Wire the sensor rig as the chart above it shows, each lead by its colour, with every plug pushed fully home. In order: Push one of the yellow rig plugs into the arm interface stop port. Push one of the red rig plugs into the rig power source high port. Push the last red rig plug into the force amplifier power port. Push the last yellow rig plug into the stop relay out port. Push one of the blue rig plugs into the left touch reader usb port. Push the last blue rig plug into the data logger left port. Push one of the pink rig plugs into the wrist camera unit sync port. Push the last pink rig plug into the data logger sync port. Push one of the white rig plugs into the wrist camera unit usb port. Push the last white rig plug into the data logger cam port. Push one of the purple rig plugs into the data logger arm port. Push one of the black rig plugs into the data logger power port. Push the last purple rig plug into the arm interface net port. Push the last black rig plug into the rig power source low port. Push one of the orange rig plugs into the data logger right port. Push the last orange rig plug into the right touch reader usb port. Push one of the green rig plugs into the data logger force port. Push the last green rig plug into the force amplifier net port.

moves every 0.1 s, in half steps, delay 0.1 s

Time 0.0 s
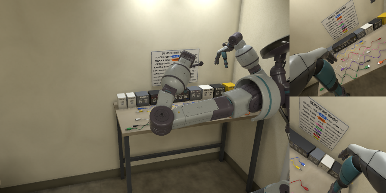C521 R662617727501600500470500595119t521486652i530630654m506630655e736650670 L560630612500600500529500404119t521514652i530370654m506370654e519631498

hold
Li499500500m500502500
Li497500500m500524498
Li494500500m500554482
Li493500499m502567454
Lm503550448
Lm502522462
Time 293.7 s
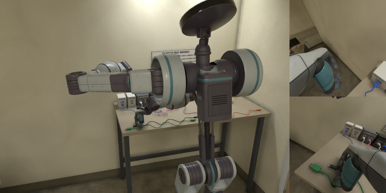C521 R484707628476597491466501594006t525539633i527576634m508554591e620641631 L438654665501597526600500494004t524459633i527424636m508446593e410596548

Rt499498501m500500501
R499504502i500501501
hold
hold
R500502500t500502501i500498501
R500500500t500504501i500496501
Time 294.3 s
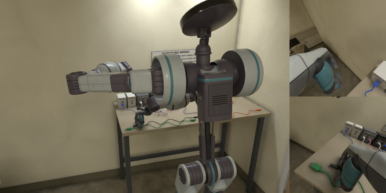C521 R484707628476597491466500594007t524539632i527578635m508554593e620641631 L438654665501597526600500494004t524459633i527424636m508446593e410596548

R500498500
Rt500503500i501495500
Rt500503500i501495500
Ri501495500
Rt500503500i500495500
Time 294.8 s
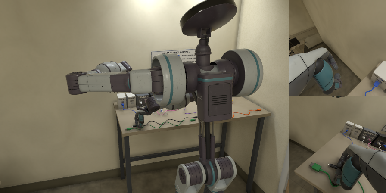C521 R484707628476597491466500594000t524544633i527571636m508554593e620641631 L438654665501597526600500494004t524459633i527424636m508446593e410596548

Rt500503500i500495500
Rt500504500i500496500
Rt500500499i500499499
R500502500t500504498i501496497m500500497
Rt501507497i502493496m500499496
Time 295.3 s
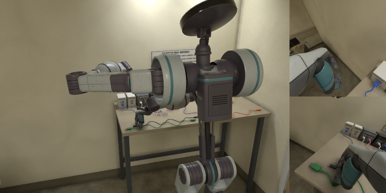C521 R484707628476597491466500594000t524545633i527567636m508554593e620641631 L438654665501597526600500494004t524459633i527424636m508446593e410596548

Rt501508497i501492496
Ri501493497m500500496
R500498500m500500496
R502484501m500500496
R506464505500502500500m500500496
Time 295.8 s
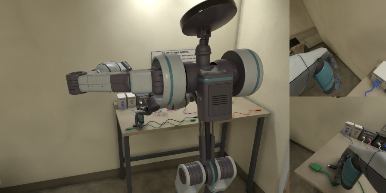C521 R484707628476597491466500594000t524546633i528566635m509554587e620641631 L438654665501597526600500494004t524459633i527424636m508446593e410596548

R514440512500506500500e513472516
R524426518500510500500i501493496m500500496e518464518
R535416530500514500500t501508496m500500496e527460521
R547416538500518500500e534460519
R560432549498526499500m500501498e541468514
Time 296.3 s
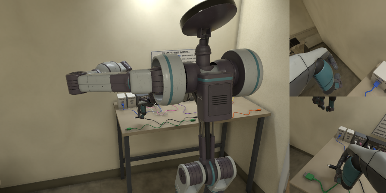C521 R490690633474596493474500597000t524546633i528566635m509554581e624634634 L438654665501597526600500494004t524459633i527424636m508446593e410596548

R572452557498532499500m500502498e547478506
R580474564498536499500e552488500
R584488567501536498500e555494497
R587494570501538498500e554496496
R587496570500538497500e552496495
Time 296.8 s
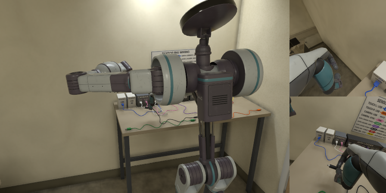C521 R510681649473596501503500600000t524547633i528566635m509556578e637629636 L438654665501597526600500494004t524459633i527424636m508446593e410596548

R587496570498538499500e549494492
R587496570501538498500e548492491
R587496570501538498500e545494491
R586496569500536497500e541494493
R587500570500536497500e538496493
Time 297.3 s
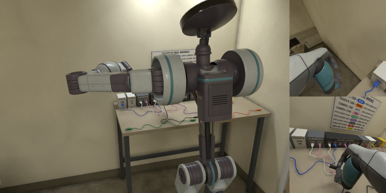C521 R532679667475596509536500593000t524547633i528566635m509556578e651628633 L438654665501597526600500494004t524459633i527424636m508446593e410596548

R585500570501538498500e533494492
R586502572501538498500e531496492
R585502570501538498500e528496492
R586506569501538498500e525498492
R585504570500536500500e522496493
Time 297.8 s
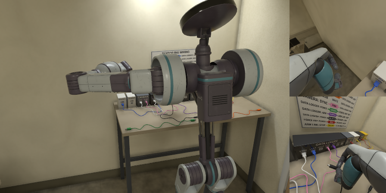C521 R554680686480597516564500577000t524547633i528566635m509556578e660627631 L438654665501597526600500494004t524459633i527424636m508446593e410596548

R586504569500536500500e520494496
R586506569501538498500e514496496
R584506567501538498500t501505498i501495498m500500501e510498498
R585504570501536498500t501503498i501497498m500499503e506496500
R584514567500536497500m500499505e501500498
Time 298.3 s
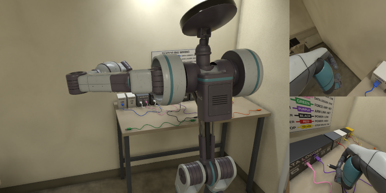C521 R577681704486596522586501551000t524546633i528566635m509556579e665626630 L438653665501597526600500494004t524459633i527424636m508446593e410596548

R580524564501536498500e494504500
R568532556501530498500m500500504
R556542545501524498500
R541538532501518498500
R529532525501512498500
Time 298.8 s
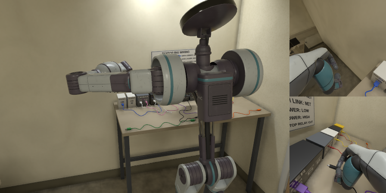C521 R595689719493597524596500527000t524546633i528566635m509555585e664627630 L438654665501597526600500494004t524459633i527424636m508446593e410597548

R515518513503506500500
Rt501505498i501495498m500500499
R500500500
Rt501506497i501494497m500500498
hold
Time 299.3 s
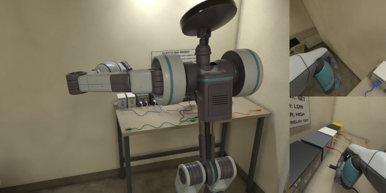C521 R598692722494596526597500523000t524546633i529566635m509555584e663629629 L438653665501597526600500494004t524459633i527424636m508446593e410596548

Rt501508497i500493497m500500497
hold
Ri501493496m500501497
hold
hold
R497510513494504498500
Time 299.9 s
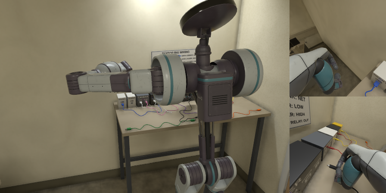C521 R598692722494596526597500523000t523546634i528565636m509556580e663629629 L438654665501597526600500494004t524459633i527424636m508446593e410596548

R493522526489508498500t501504498i501496498m500499501
R488530535487510497500m500499503
R488528535490510497500e438496520
R491516529494506498500m500499504
R496504523
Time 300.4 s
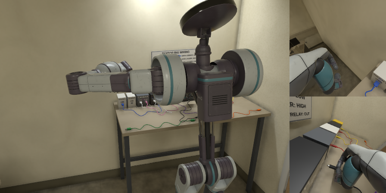C521 R596698727497598518599500517000t524546634i528565636m509555582e651629633 L438654665501597526600500494004t524459633i527424636m508446593e410597548

R499502510500500500500t501506497i501495497m500500501
R499502502500500500500
R500500500t501507497i501494497m500501498
hold
Rt502508496i501493496m500500497
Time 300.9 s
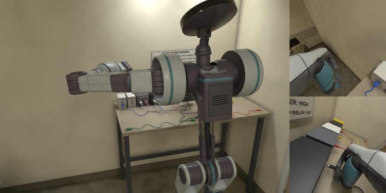C521 R595698730498599516599500516000t524546634i528565636m509555584e647629634 L438654665501597526600500494004t524459633i527424636m508446593e410596548

hold
R502500501t501509496i501492496m500500497
R502498504
R500498506
R500500506
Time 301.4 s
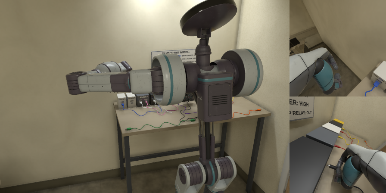C521 R595698730498599516599500516000t523546634i528565636m509555580e647628634 L438654665501597526600500494004t524459633i527424636m508446593e410596548

R499500507
R499500507
R498498506
hold
hold
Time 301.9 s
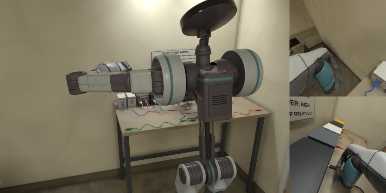C521 R595698732498599516599500516000t523546634i528565636m509555579e646628635 L438654665501597526600500494004t524459633i527424636m508446593e410596548

hold
hold
R496498502
R493496502
R493492502
R493492502
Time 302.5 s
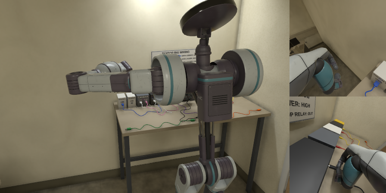C521 R595698732498599516599500516000t523547634i528565636m509555579e645628635 L438654665501597526600500494004t524459633i527424636m508446593e410596548

R492494506
R492498509
R492498512
R494498513
R495498515
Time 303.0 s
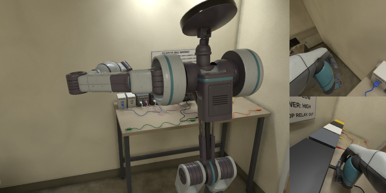C521 R594697732498599516599499515000t523547634i527566637m509555579e644628635 L438653664501597526600500494004t524459633i527424636m508446593e410596548

R495500515
hold
hold
hold
hold
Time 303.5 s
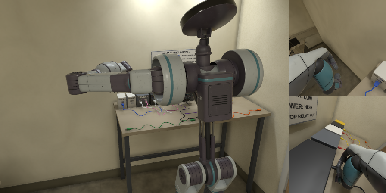C521 R593697734498599516599500515000t521547634i527566637m509555579e642628635 L438653664501597526600500494004t524459633i527424636m508446593e410596548

hold
R496498505t504507496i502493494 L525508498500508500500t500504500i500497500
R499498502t503500498i500501497m500499505 L555516492500518500500i499496500
R498500499t503492500i499510498m500498510 L581522488500524500500e502506504
R500498497t502488502i499513499m500500508 L594522486500528500500e503506508
R500500497t502488502i498512500m500500505 L605522482498532499500e508510512
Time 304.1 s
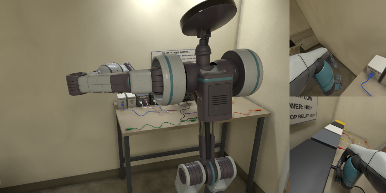C521 R593697734498599517599500516000t523546633i527569635m509554584e643628635 L448656663504597526599501484009t524463633i526420636m508446593e410598548

Rt500494500i499506500m500501505 L608524479498532499500e510514513
R501500498t500499499 L608522482500532500500e511514518
L611526482498532499500e513518525
R500496500 L609526483500532497500e515518526
R500488500 L608524482500532497500e516518527
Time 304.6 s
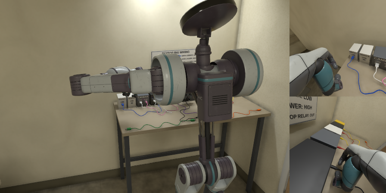C521 R593697733498599516599500516011t524536634i526581635m509554592e643628635 L476662658510597523590501457010t524463633i526420636m508446593e413601553

R501472498 L608522482501532498500e519518530
R501462493500498500500 L609522481500532500500e524520534
R500464479502488501500 L611526482500534500500e526522538
R503470466502478501500 L611524482498532499500e529520540
R509482450502470501500 L609526481498532499500e530522542
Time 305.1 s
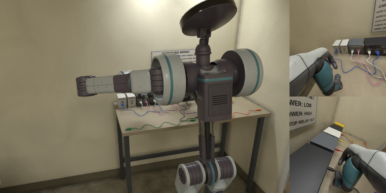C521 R593690731497598517598500519011t524536633i526581635m509554592e648625635 L504668653517597519574501433010t524463633i526420636m508446593e419606562

R507480446502464501500 L611520482501532498500e534522543
R506486450502462501500 L608522482501532498500e537522543
R501486462503462503500 L609524481500532497500e540524545
R498484472502462504500e566480478 L604522484498532499500e543520545
R498488475500462503500e561478478 L597524486500530500500e543520542
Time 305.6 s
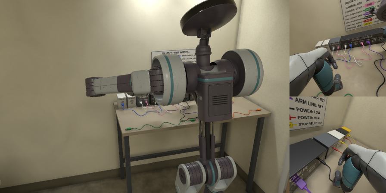C521 R595685720491598518588499547011t524536633i526581635m509554592e668624629 L533674648522597514552500415010t524463633i526420636m508446593e428612573

R499484473502462504500 L581518488500524500500e538516535
R502486467502460504500 L566516488500518497500e530514526
R501486462502462504500 L539508491501512498500e517510514
R501482459502462504500
R500486460500464506500
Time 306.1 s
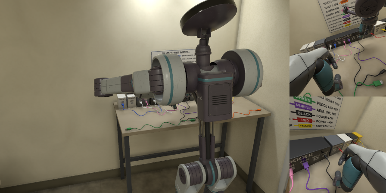C521 R594682712484597516567499574011t524536633i526581635m509554593e684619623 L552679644524597509534500406010t524463633i526420636m508446593e437616582

R502486464500466506500
R502490470502472504500
R502492476502478504500
R502496486500486503500
hold
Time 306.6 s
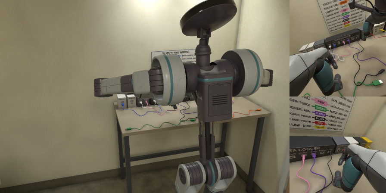C521 R594679703478597512545499589011t524536633i526581635m509554593e696616615 L552679644524597509534501406010t524463633i526420636m508446593e437616582

hold
hold
hold
Re497528492
R500500500e493550483
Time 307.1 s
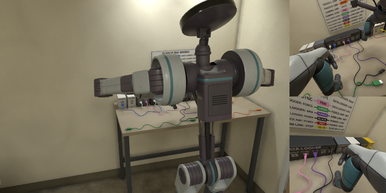C521 R594679702477597511542500591011t524536633i526581635m509554593e697615614 L552679644524597509534501406010t524463633i526420636m508446593e437616582

Re490562478
Re489560480
Re486560480
R498504499e484562478
Re480560477
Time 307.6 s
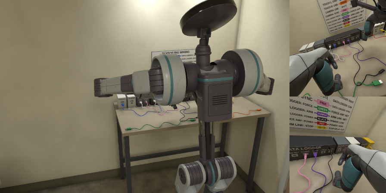C521 R595679702476597511542500591011t524536633i526581635m509554593e695629610 L552679644524597509534500406010t524463633i526420636m508446593e437616582

Re476562476
Re473564477
R497502500e470564477
Re466566476
Re461564475
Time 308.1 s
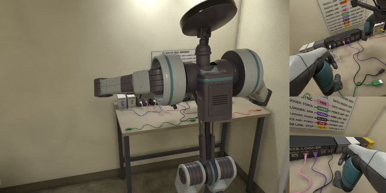C521 R594679702476597511543501590011t524536633i526581635m509554593e689645603 L552679644524597509534500406010t524463633i526420636m508446593e437616582

Re458564472
R500500500501500498500e453564472
Re448564471
R497502500e443562472
Re440558472
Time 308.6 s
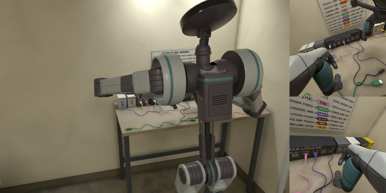C521 R595678702476597511543501590011t524536633i526581635m509554593e678662596 L552679644524597509534501406010t524463633i526420636m508446593e437616582

Re436556474
R497502500501500498500e431556473
Re427552471
Re423546473
Re420542473
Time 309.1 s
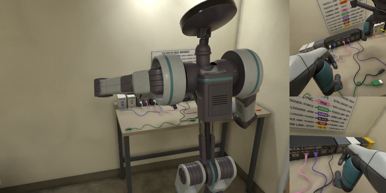C521 R594679702476596511542501591011t524536633i526581635m509554593e661676589 L552679644524597509534501406010t524463633i526420636m508446593e437616582

Re417540476
Re423534479
hold
Re480504496
hold
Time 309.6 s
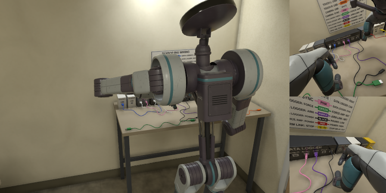C521 R594679702476596511543501590011t524536633i526581635m509554593e643685583 L552679644524597509534501406010t524463633i526420636m508446593e437616582

hold
hold
hold
B500498499
B501494498
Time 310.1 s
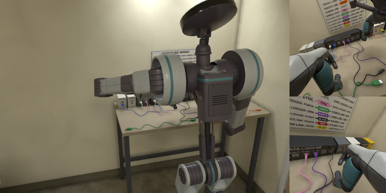C521 R594679702476597511543500590011t524536633i526581635m509554593e642685583 L552679644524597509534501406010t524463633i526420636m508446593e437616582

B502489497
B503485496
B504481495
B504477494
B504473493
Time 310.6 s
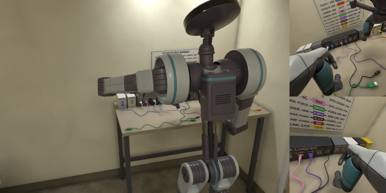C521 R602679704477597511544500590011t524536633i526581635m509554593e649685585 L559679647524597509533501405010t524463633i526420636m508446593e443616586

B505470492
B506467491
B506465490
B506463490
B507461489
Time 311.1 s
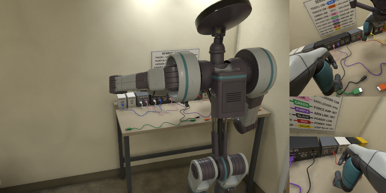C521 R623679709477597512547500589011t524536633i526581635m509554593e666685589 L578679653524597508530501405010t524463633i526420636m508446593e461616596

B507460489
B507460489
B506460489
B506460489
B506461490
